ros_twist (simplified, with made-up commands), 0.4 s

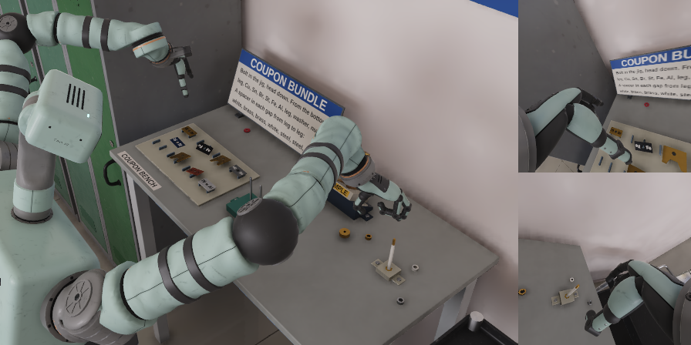R 656 -317 174, 8 6 -100, 59 -81 -1, 38, tips 13 4 98, 13 72 97, 5 37 63. L 609 304 204, 24 -19 -95, -63 -77 0, 60, tips 13 10 103, 13 -88 104, 5 -37 63. Base. Camera -45 -854 937, 48 63 -61, 80 -60 0

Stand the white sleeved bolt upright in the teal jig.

right_twist: {linear: {x: 0.080, y: -0.028, z: -0.125}, angular: {x: -0.01, y: -0.01, z: -0.19}}
right_gripper: {position: 0.016}
right_thumb: {thumb_x: 0.003, thumb_y: 0.032, thumb_z: -0.005}
right_index: {index_x: 0.003, index_y: -0.025, index_z: -0.004}
right_middle: {middle_x: 0.000, middle_y: 0.000, middle_z: 0.000}
left_twist: {linear: {x: 0.000, y: 0.000, z: 0.000}, angular: {x: 0.00, y: 0.00, z: 0.00}}
left_gripper: {position: 0.060}
left_thumb: {thumb_x: 0.000, thumb_y: 0.000, thumb_z: 0.000}
left_index: {index_x: 0.000, index_y: 0.000, index_z: 0.000}
left_middle: {middle_x: 0.000, middle_y: 0.000, middle_z: 0.000}
cmd_vel: {linear: {x: 0.000, y: 0.000}, angular: {z: 0.000}}
